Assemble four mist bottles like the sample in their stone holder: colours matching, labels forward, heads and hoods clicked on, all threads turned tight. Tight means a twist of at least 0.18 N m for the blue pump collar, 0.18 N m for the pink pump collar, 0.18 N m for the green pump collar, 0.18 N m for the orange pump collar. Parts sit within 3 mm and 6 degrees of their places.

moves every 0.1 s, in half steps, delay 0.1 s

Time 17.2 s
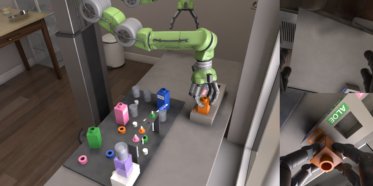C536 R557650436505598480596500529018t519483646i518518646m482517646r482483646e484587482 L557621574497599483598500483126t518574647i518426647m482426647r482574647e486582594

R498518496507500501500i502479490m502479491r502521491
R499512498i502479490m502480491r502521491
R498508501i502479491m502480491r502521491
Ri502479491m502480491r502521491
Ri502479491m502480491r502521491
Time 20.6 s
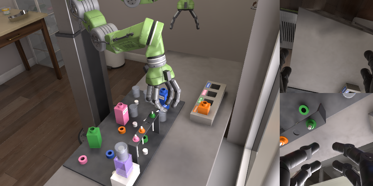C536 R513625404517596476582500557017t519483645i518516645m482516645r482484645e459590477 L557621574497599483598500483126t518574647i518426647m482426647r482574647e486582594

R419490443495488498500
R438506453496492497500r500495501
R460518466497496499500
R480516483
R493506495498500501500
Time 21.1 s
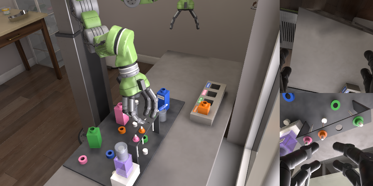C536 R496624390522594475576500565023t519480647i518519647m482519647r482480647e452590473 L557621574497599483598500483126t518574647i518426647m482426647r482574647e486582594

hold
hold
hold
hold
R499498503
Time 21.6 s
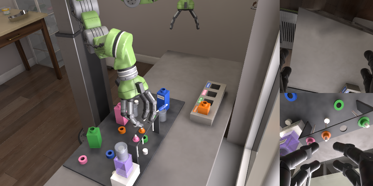C536 R495625390522594474576500565023t519480647i518519647m482519647r482480647e452590473 L557621574497599483598500483126t518574647i518426647m482426647r482574647e486582594

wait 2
R499496503
hold
R499498503
R500506500
R501520497500502500500
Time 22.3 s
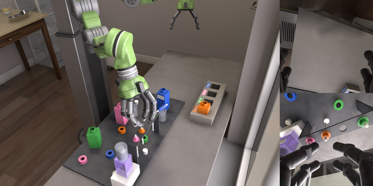C536 R495625390522594474576500565023t519480647i518519647m482519647r482480647e452590473 L557621574497599483598500483126t518574647i518426647m482426647r482574647e486582594

R501530497500506500500
R503536496499508498500
R503534496499508498500t500506500i500495500m500495500r500505500
R501526497
R500514500t500506500i500495500m500495500r500505500
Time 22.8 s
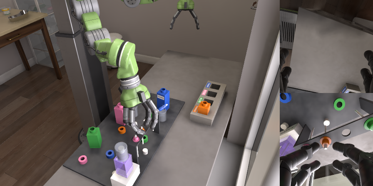C536 R496633388521594473580500561018t519483647i518518647m482518647r482482647e452592474 L557621574497599483598500483126t518574647i518426647m482426647r482574647e486582594

R500506500t500506500i500495500m500495500r500505500
Rt500506500i500495500m500495500r500505500
Rt500500499i500499500m500495500r500505500
Rm500494500r500505500
Rm500494500r500505500
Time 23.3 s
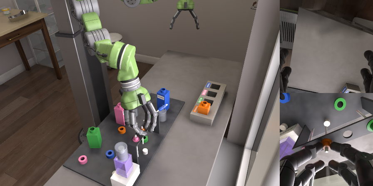C536 R496635388521594473580500561011t519487647i518514647m482510647r482489647e452593474 L557621574497599483598500483126t518574647i518426647m482426647r482574647e486582594

Rm500495500r500505500
Rt500503499i500495498m500497498r500503498
Rt500508497i500488495m500490494r500510495
R498488501t500513495i500481492m500483491r500516491
R498470501i500483493m500485492
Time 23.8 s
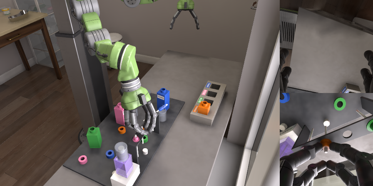C536 R496635388521594473580500561009t519487646i518512646m482505646r482493646e452593474 L557621574497599483598500483126t518574647i518426647m482426647r482574647e486582594

R498456501t500507497i500489496m500491496r500509496
R497454504t500505498i500491496m500494497r500507497
R499454503
R499454503m500493497
R501454502i500491497
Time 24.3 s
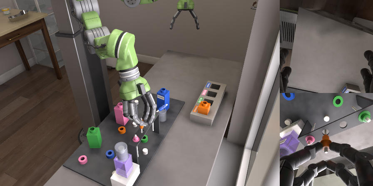C536 R496624388521594473580500561009t519487646i518512646m482506646r482494646e453590472 L557621574497599483598500483126t518574647i518426647m482426647r482574647e486582594

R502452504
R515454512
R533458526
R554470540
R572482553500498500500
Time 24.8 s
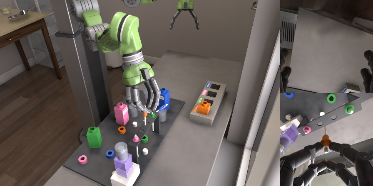C536 R501613391521594473580500560009t519487646i518513647m482506646r482494646e455586471 L557621574497599483598500483126t518574647i518426647m482426647r482574647e486582594

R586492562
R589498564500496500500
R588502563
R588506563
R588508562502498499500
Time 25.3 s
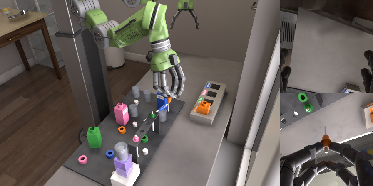C536 R523613407521594473578501562008t519488646i518512646m482506646r482494646e463586475 L557621574497599483598500483126t518574647i518426647m482426647r482574647e486582594

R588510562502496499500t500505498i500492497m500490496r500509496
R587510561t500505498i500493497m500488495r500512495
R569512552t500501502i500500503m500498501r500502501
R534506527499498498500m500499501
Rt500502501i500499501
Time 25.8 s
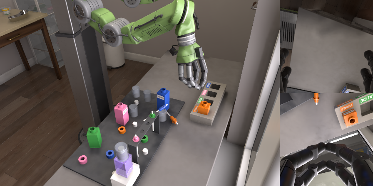C536 R544616421521594474577501563000t519492646i518506646m482506647r482493647e472586479 L557622574497599483598500483126t518574647i518426647m482426647r482574647e486582594

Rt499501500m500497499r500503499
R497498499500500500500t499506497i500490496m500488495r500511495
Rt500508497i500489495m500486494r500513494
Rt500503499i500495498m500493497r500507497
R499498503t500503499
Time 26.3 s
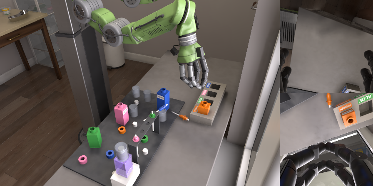C536 R544616421521594473577501564000t518493646i518505646m482505647r482494647e473586479 L557621574497599483598500483126t518574647i518426647m482426647r482574647e486582594

Rm500494497
R492500502500502500500t500503498i500496498m500495497r500506497
R467506506503516501500t500496500i500503500m500502499r500498499
R434512511505532502500t500485500i500516501m500516500r500485500
R404516518509558504500t500478500i500525500m500524500r500476500
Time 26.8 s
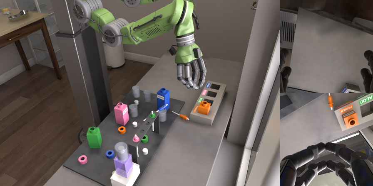C536 R540617422519594473582500558000t518490646i518506646m482507647r482492647e471587480 L557621574497599483598500483126t518574647i518426647m482426647r482574647e486582594

R385518521513580504500t500481500i500522500m500522500r500478500
R380518521516594505500t500490500
R384518519520598503500
R390518518518600500500r500498500
R392520517519602497500r500501500
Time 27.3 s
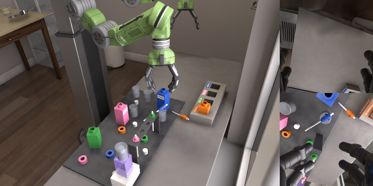C536 R511621427499598480599499488045t518469647i518530647m482531647r482469647e460590486 L557621575497599483598500483126t518574647i518426647m482426647r482574647e486582594

R387522517517602494500r500501500
R383524517516600492500m500499500
R379530519513594491500
R384538519511586490500
R412546516507566492500
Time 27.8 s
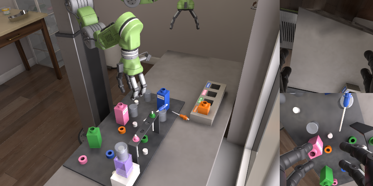C536 R482628432497600497555499417045t518469647i518531647m482531647r482470647e447593492 L557621574497599483598500483126t518574647i518426647m482426647r482574647e486582594

R443548511504544494500t500502500i500498500m500498500r500502500
R473532505501522497500t500505499i500494499m500494499r500506499
R490514503t500502500i500498500m500499500r500502500
R498502501501502502500
hold
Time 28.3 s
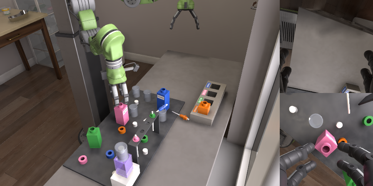C536 R472636433500600500530500405039t518472646i518528646m482527646r482473646e441601499 L557621574497599483598500483126t518574647i518426647m482426647r482574647e486582594

Rm500501500r500499500
hold
R498498501
hold
R498508501
R498522501
R498536501499498498500e496514509
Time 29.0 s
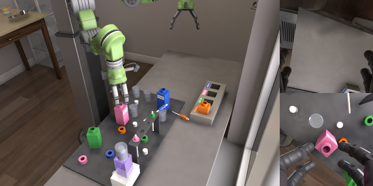C536 R472637433500600500530500405040t518472647i518528647m482529647r482472646e441601499 L557621574497599483598500483126t518574647i518426647m482426647r482574647e486582594

R500544500
R498542501t500506500i500494500m500494500r500505500
R498532501t500512500i500489500m500489500r500511500
R498520501t500512500i500488500m500488500r500512500
Rt500511500i500488500m500488500r500512500
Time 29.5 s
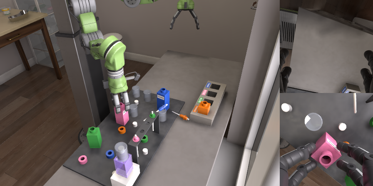C536 R472647433500600500531500405030t518477647i518524647m482524647r482476647e440604500 L557621574497599483598500483126t518574647i518426647m482426647r482574647e486582594

Rt500501500i500499500m500499500r500501500
Rt500507497i500491496m500490496r500509496
Rt500513493i500481491m500481491r500518491
Rt500518491i500475488m500474488r500525488
Rt500517492m500476489
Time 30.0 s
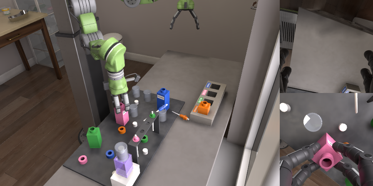C536 R472648433500600500531500405018t519483647i518518646m482519646r482482646e440605501 L557621574497599483598500483126t518574647i518426647m482426647r482574647e486582594

Rt499516493r500522490
Ri500477490
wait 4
R496500502
hold
hold
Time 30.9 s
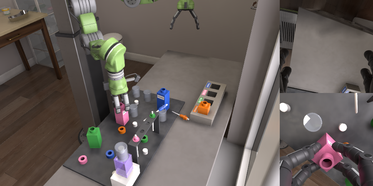C536 R472648433500600500531500405016t519484646i518517646m482518646r482483645e440605501 L557621574497599483598500483126t518574647i518426647m482426647r482574647e486582594

hold
R502472499500492500500
R509442500500482500500
R535420498498462501500
R563414499499444503500
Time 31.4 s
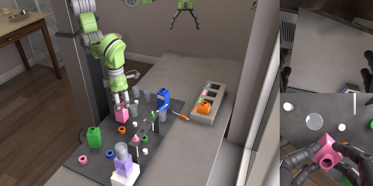C536 R473642433500600500536500407016t519484646i518517646m482518646r482483645e441603500 L557621574497599483598500483126t518574647i518426647m482426647r482574647e486582594

R594422503499424503500
R610438509499412503500
R617454514498404501500
R615464517498402501500
R609474520496400500500
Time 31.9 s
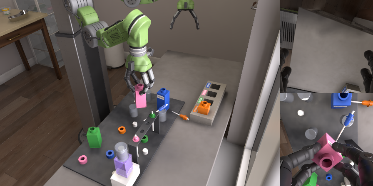C536 R496625434498600498587500450016t519484646i518517646m482518646r482483645e450591490 L557621574497599483598500483126t518574647i518426647m482426647r482574647e486582594

R604480523496402497500
R600486525496404497500
R600490525496404497500
R601496527495402496500
R601498531497402495500
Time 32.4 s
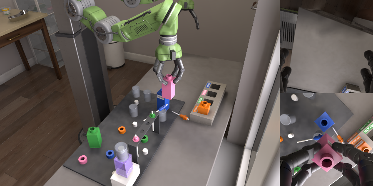C536 R524620440501600494594501534016t519484646i518517646m482518646r482483645e464585485 L557621574497599483598500483126t518574647i518426647m482426647r482574647e486582594

R603502535497402495500
R605506538499402494500
R611514544499400494500
R611522551499402494500
R603538555499412494500
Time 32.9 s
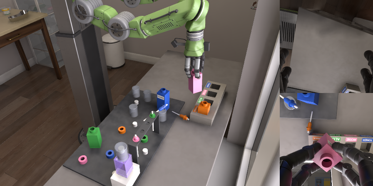C536 R551622450508600498533500594016t519484646i518517646m482518646r482483645e480581484 L557621574497599483598500483126t518574647i518426647m482426647r482574647e486582594

R587550556501426493500
R558558547501444493500
R529556530501462493500
R507538514500480496500
hold
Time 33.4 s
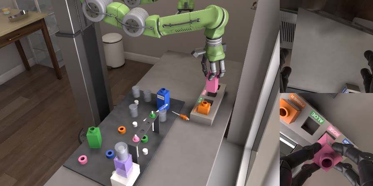C536 R571635462510599503474499597016t519484646i518517646m482518646r482483645e491579485 L557622575497599483598500483126t518574647i518426647m482426647r482574647e486582594

hold
hold
hold
hold
R497508499501498497500
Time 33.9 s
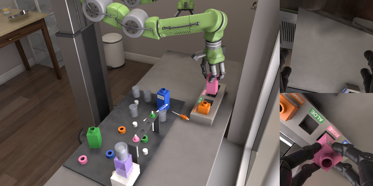C536 R571636463511599504471500596016t519484646i518517646m482518646r482483645e491580485 L557621574497599483598500483126t518574647i518426647m482426647r482574647e486582594

R497516499503496496500t499515494i501477490m501476490r501522491
R496516497502496499500i501477490m501476490r501522491
R497510499i501477490m501476490r501522491
R496504497i501477490m501477490r501522491
R495502498i501477490m501477490r501522491
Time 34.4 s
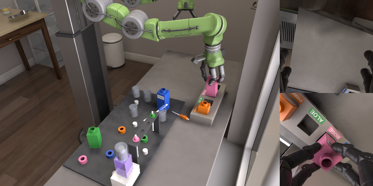C536 R571640463512599505469499595017t519484646i518517646m482518646r482483646e490581485 L557621574497599483598500483126t518574647i518426647m482426647r482574647e486582594

R497504499499500503500
R504508503497500508500i501477490m501477490r501522491
R509514504497500513500i501477490m501477490r501522491
R510518506496500513500i501477490m501477490r501522491
R509520504495500512500i501477490m501477490r501522491
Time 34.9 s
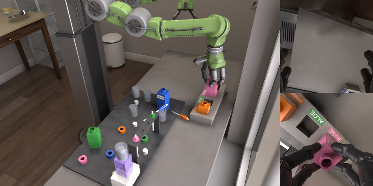C536 R572643463505600504469498595016t519484646i518517646m482518646r482483646e494579485 L557621574497599483598500483126t518574647i518426647m482426647r482574647e486582594

R506520504497500508500i501477490m501477490r501522491
R501514502i501477490m501477490r501522491
R498510501i501477490m501477490r501522491
Ri501477490m501477490r501522491
Ri501477490m501477490r501522491
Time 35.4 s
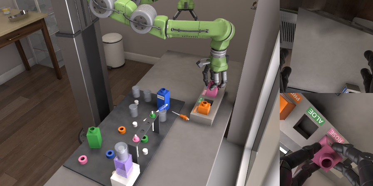C536 R573647463500600502469498595016t519484646i518517646m482518646r482483646e499576485 L557621574497599483598500483126t518574647i518426647m482426647r482574647e486582594

Ri501477490m501477490r501522491
Ri501477490m501477490r501522491
Rt499512496i501482493m501482493r501517494
Rt500504498i500494498m500494498r500506498
R498500501500498500500t500499500i500501500m500501500r500499500
Rt500499500i500501500m500501500r500499500
Rt500498500i500501500m500501500r500499500
Rt500498500i500502500m500502500r500498500
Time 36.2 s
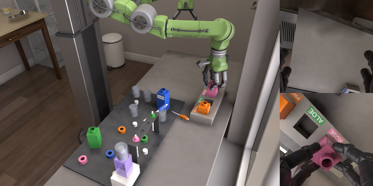C536 R573647463500600502468498595020t519482646i518519646m482520646r482481646e499575485 L557621575497599483598500483126t518574647i518426647m482426647r482574647e486582594

Rt500493500i500505500m500506500r500494500
Rt499491500i500508500m500509500r500491500
Rm500507500r500493500
Rt500497500i500504500m500502500r500497500
Ri500501500
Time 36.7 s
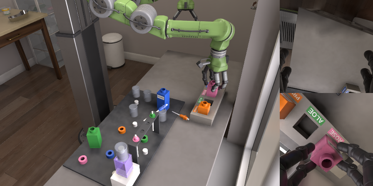C536 R573647463500600502468498595038t518473646i518527646m482528646r482472646e499576485 L557622575497599483598500483126t518574647i518426647m482426647r482574647e486582594

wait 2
R496474500500496500500
R491450496499490498500
R476448488501474497500
R459464478503456496500t500502500i500499500m500499500r500502500
R443484468504434494500t500504499i500494499m500494499r500505499
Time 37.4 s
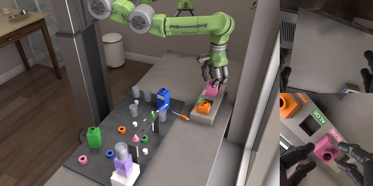C536 R571640462501600502460499592038t519473646i518527646m482527646r482472646e497576485 L557622575497599483598500483126t518574647i518426647m482426647r482574647e486582594

R434500460505418493500t500501500i500498500m500498500r500501500
R432512459508408494500t500502500i500497500m500497500r500503500
R434514460511404495500t500507499i500490498m500490498r500510498
R438518462512402496500t500500501i500500501m500500501r500499500
R441520463512402496500t500504499i500493498m500493498r500506499
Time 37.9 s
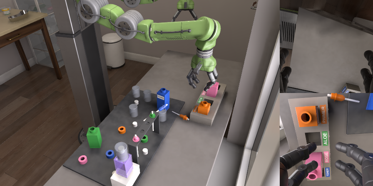C536 R556640453504599510410499543028t519477646i518522646m482522646r482478646e484579481 L557621574497599483598500483126t518574647i518426647m482426647r482574647e486582594

R441524465511402499500t500499501i500503501m500503501r500497502
R439526464512404501500
R441530463511406503500
R441540465509410504500r500499500
R452546473507424505500
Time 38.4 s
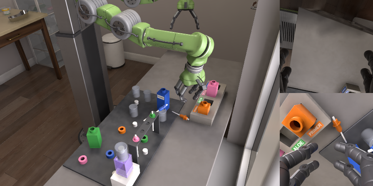C536 R541646443492598519409500459027t519478647i518521646m482521646r482478647e482576474 L557621574497599483598500483126t518574647i518426647m482426647r482574647e486582594

R467548483505444504500m500501500
R484530490502468504500
hold
R498498501
hold
